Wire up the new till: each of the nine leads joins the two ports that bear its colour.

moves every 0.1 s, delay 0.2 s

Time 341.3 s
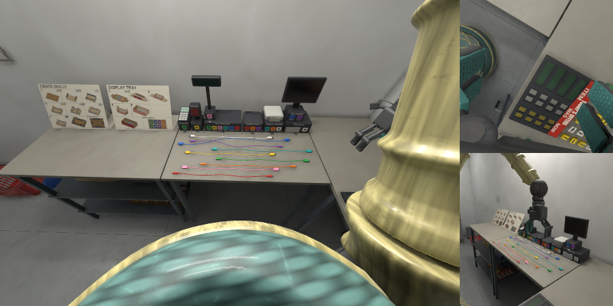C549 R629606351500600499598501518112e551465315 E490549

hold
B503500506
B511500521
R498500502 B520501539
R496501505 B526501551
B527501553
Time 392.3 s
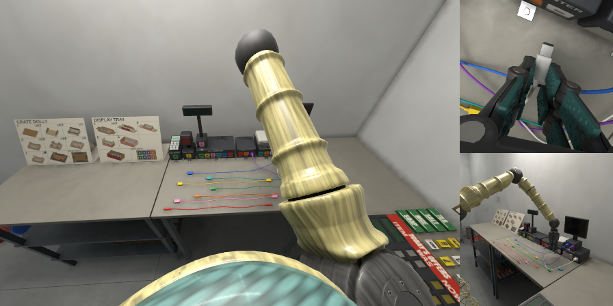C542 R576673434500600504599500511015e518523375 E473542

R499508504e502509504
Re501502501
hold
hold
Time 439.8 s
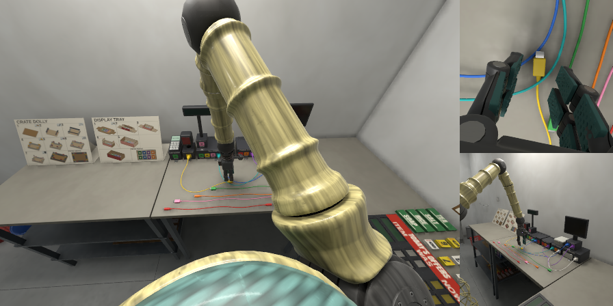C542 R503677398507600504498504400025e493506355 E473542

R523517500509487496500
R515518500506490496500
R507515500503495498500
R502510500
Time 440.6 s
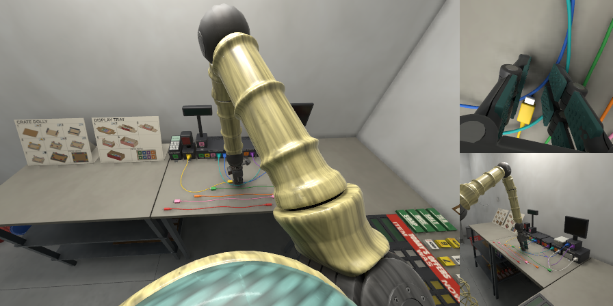C542 R512687398511598518518516403026e496513361 E473542

R482500497499500503500
R482501497499499503500
R481500497500499503500
R482500497500500503500
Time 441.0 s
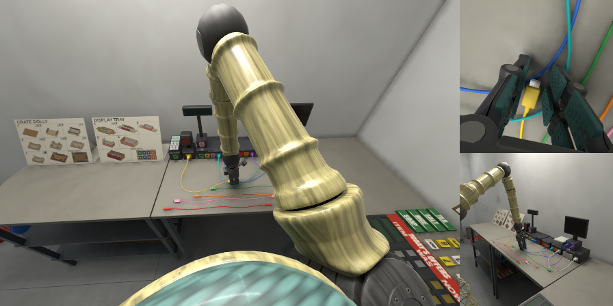C542 R505687397507598517518516403026e496513361 E473542

R484501497499500503500
R488501497497499502500
R493500499493499500500
R497500500489500499500
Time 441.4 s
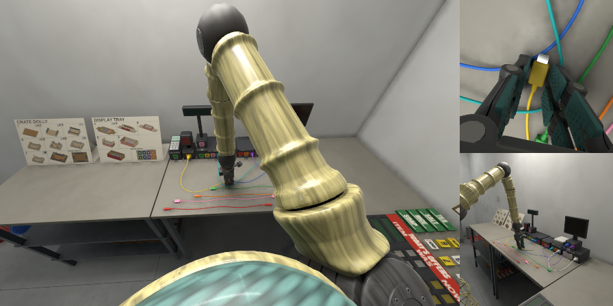C542 R498687396503599516517516403026e496512361 E473542

R498500501488501498500
R499500501491501499500
R499500500
R499499500499500500500
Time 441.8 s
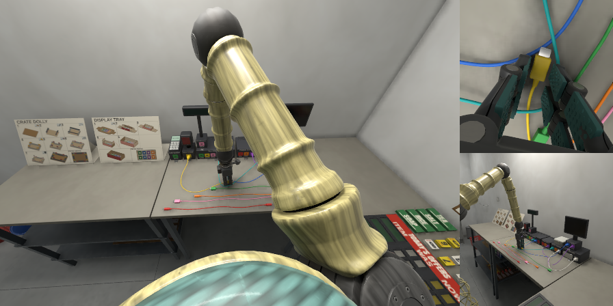C542 R497687396506600502518501402026e493514360 E473542

hold
R499500499500500500474
hold
hold
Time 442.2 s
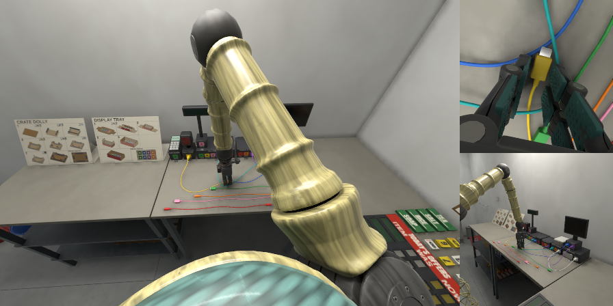C542 R497687396506600500518499402026e493514360 E473542

hold
hold
hold
R500491500500499500500
R500481500500497500500
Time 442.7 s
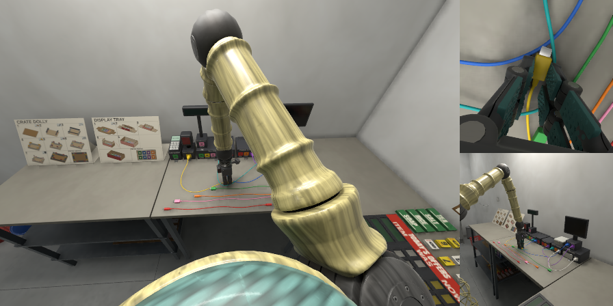C542 R497687396506600500518499402017e493515360 E473542

R500475499500490500500
R499474500500484500500e511478490
R493479506500482500500e509484492
R487486513500481500500
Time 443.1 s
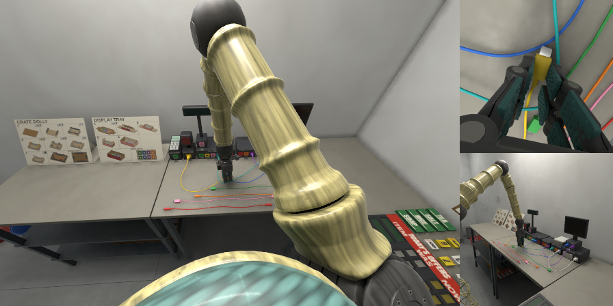C542 R497679396505600500528499404017e494509357 E473542

R479490519500477500500
R472491525500473500500
R469495527500471500500
R468498529500470500500
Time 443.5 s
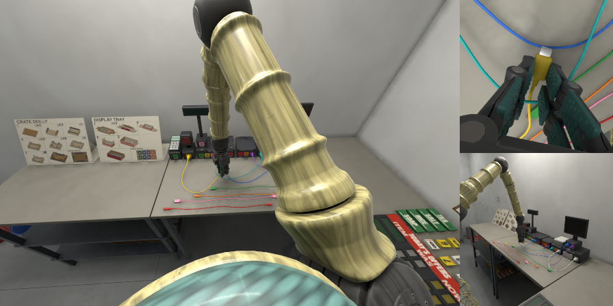C542 R490673403505600502558499419017e497504355 E473542

R467499530500470500500
R468500530501470501500
R468501529501469501500
R470503528501470501500
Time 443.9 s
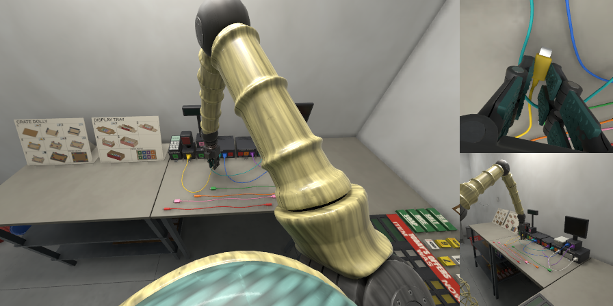C542 R476672416504600503588498453017e497509358 E473542

R477509527500473501500
R484515523500477500500
R492517517501486500500e508522516
R497514510501494501500e506516511
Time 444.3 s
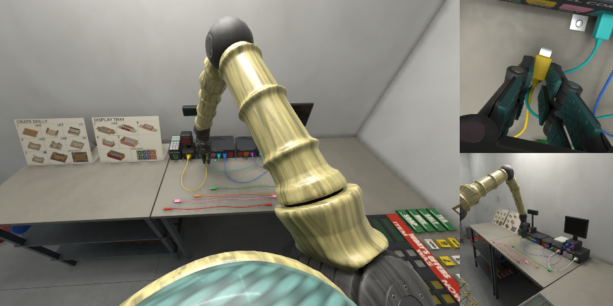C542 R463676429501600504600499499017e501520368 E473542

R499507504
hold
hold
hold
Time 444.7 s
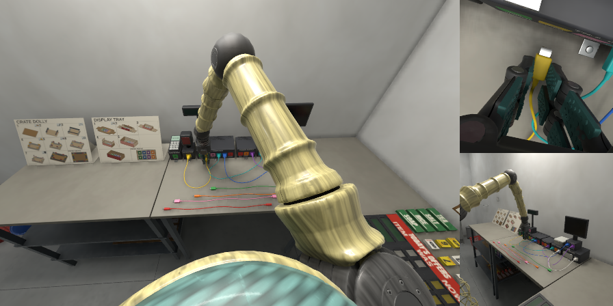C542 R463680432500600504600500505017e502525371 E473542

hold
R500500500
R500500502
R500500506
R500500509
R500500510
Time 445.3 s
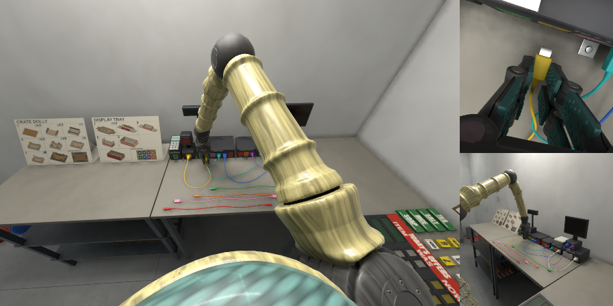C542 R463680433500600504600500505017e503526371 E473542

R499500509
R499500506
R499499505
R500499506
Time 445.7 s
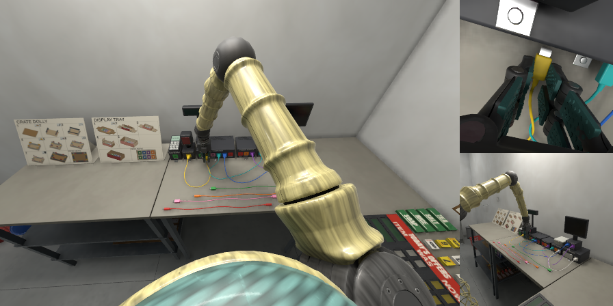C542 R463680437500600504600500505017e503527372 E473542

R500499507
R500499508
R500500510501500500500
R500500511
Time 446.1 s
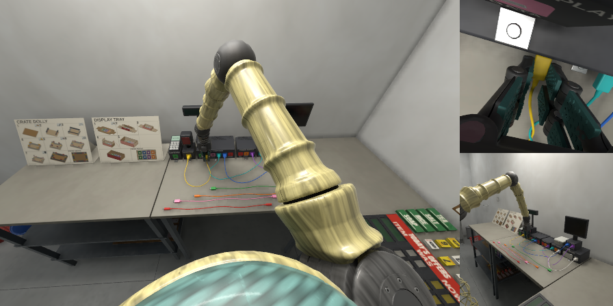C542 R462680439500600503600500505017e504529374 E473542

R500500509
hold
R500500506
R500500500
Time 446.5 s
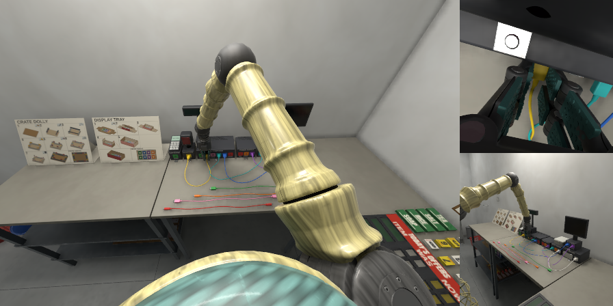C542 R462680441501600503600499505017e504530375 E473542

R500500497
hold
hold
R501499497499500500510
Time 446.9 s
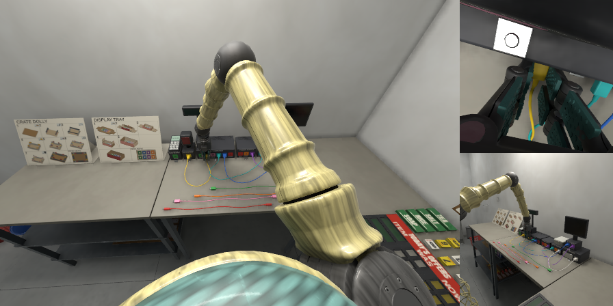C542 R462680440500600505600500505017e504529373 E473542

hold
hold
hold
R499497497
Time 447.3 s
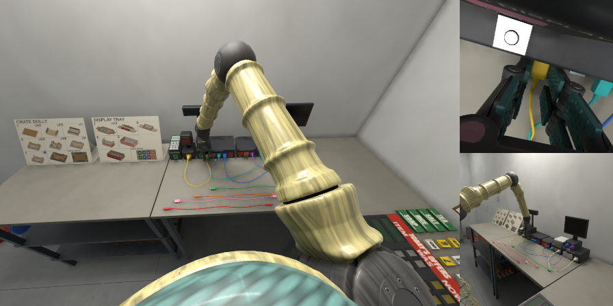C542 R463680439500600504600500505027e504529373 E473542

R500491491
R502485482500498500500
R504481473500494499503
R506483468500487499509
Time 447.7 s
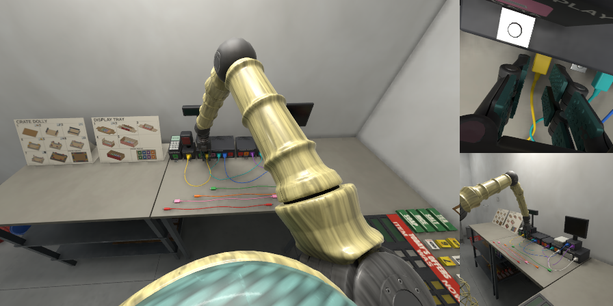C542 R463678436500600504600500506027e504524371 E473542

R509490466500478500500
R512497466500472500506
R513500467499470500500e526487501
R513500467499469500507
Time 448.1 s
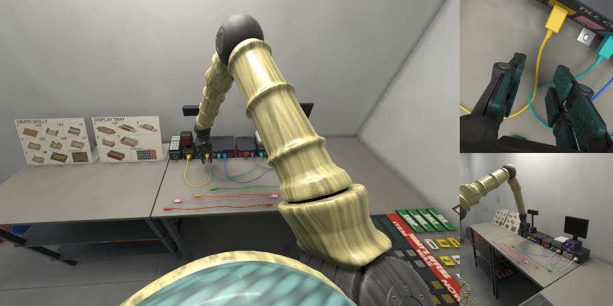C542 R466672425500600505597499525036e508515367 E473542

R513501468500469500500
R513501467500469500506
R513503466499469500500
R513503467499470500504
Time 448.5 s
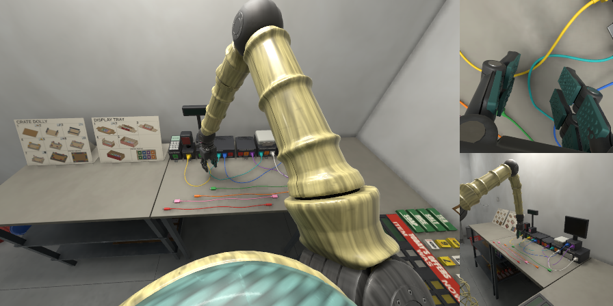C542 R471672410497600504575500567050e517510367 E473542

R513505468500470499500
R512506469500471500500
R510505472499474500500
R509505477499478500500
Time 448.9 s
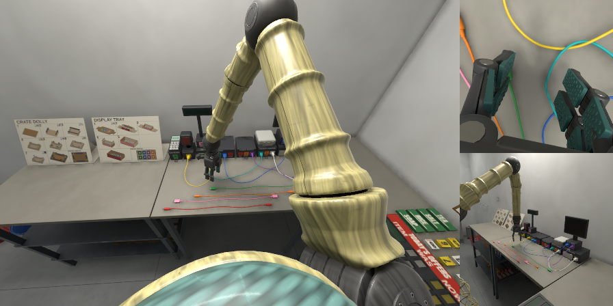C542 R478674394496600502530500595060e524506367 E473542

R507504485500485500500
R503503491500491500500e504502502
R500501496
hold
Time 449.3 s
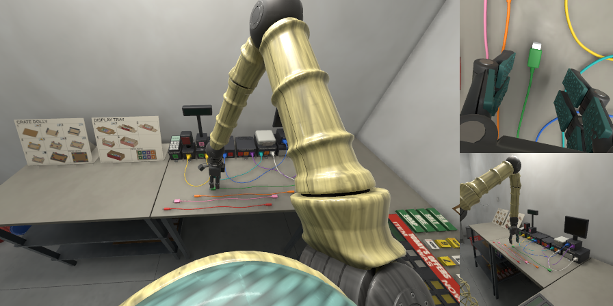C542 R481676385495600500503500600060e525506367 E473542

hold
hold
R500507500500499499466
R500515500500498499500
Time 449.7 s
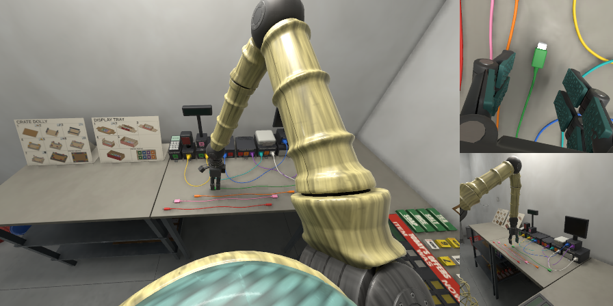C542 R481676385495600499500501600060e527507367 E473542

R499522500500497500500
R499524500500497500500
R500519500500498500500
R500513500
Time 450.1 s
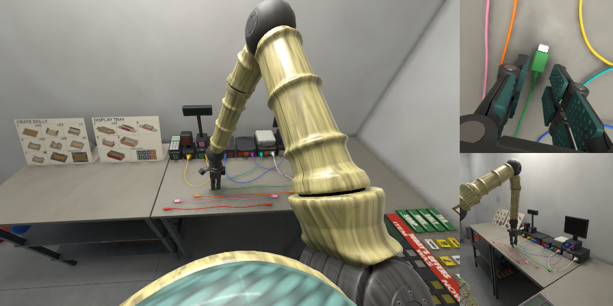C542 R481682385496600499497501600026e523511370 E473542

R501507499
hold
R500501500500500500474
hold
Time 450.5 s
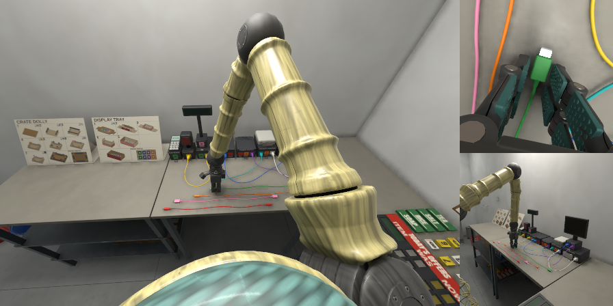C542 R481688385496600499495501600026e519516371 E473542

hold
hold
hold
hold
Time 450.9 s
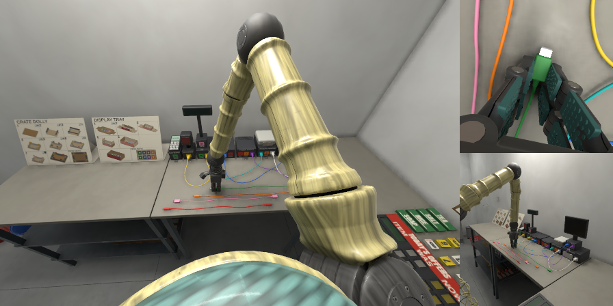C542 R481688385496600499495501600017e519516371 E473542

R500492500
R500482500500502500500
R500473499500507500500
R498471499500510500500
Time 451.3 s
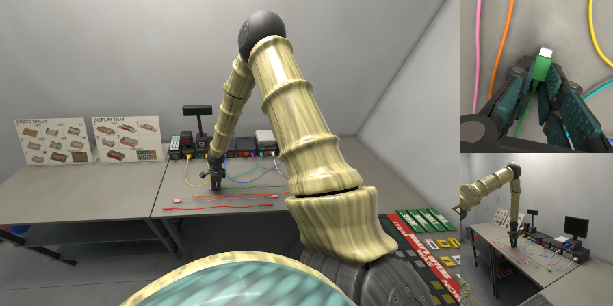C542 R482684385496600499496501600017e521513370 E473542

R486479498500512500500
R473491496500513500500
R458498494500515500500
R448499493500518500500e458503489
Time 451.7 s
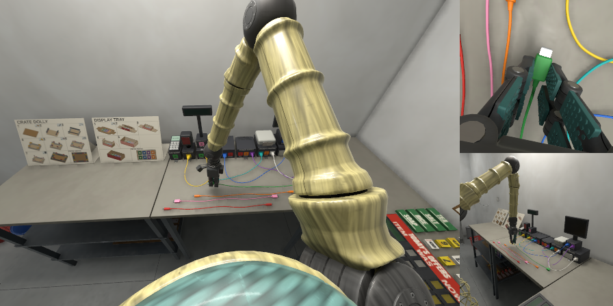C542 R477676384495600500512500599017e521506366 E473542

R445499492500520500500e455505486
R444499492500521501500
R443500492500521501500
R443499493500521500500
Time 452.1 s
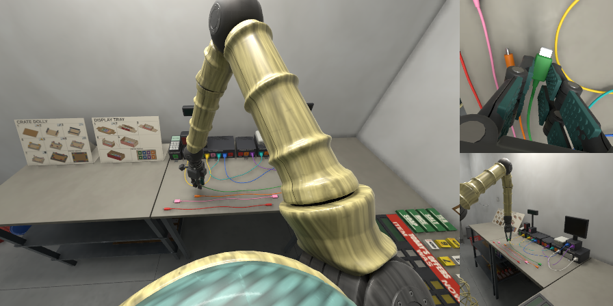C542 R452675381496600502543500590017e498508358 E473542

R443499497500521500500
R446498506500522501500
R456495523500521501500
R468493540500520500500
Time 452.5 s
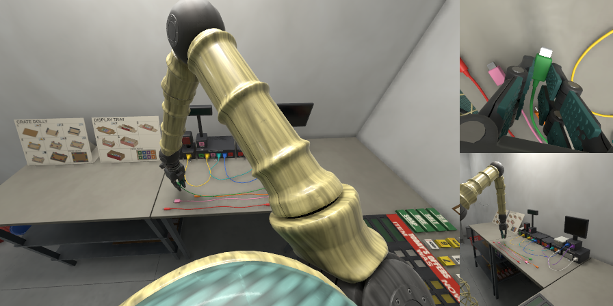C542 R428675380498600503570500571017e480512351 E473542

R478493550500521501500e497519511
R483494554501522501500e498521513
R486496556501522500500
R487498555501521500500
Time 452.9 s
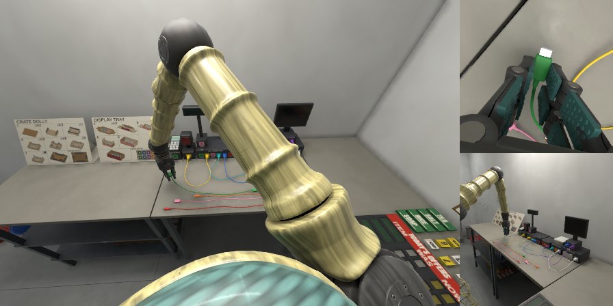C542 R416672400499600503589500545017e477521354 E473542

R487500548501518501500
R490502541501515500500
R494510530501513500500
R497519521501512500500
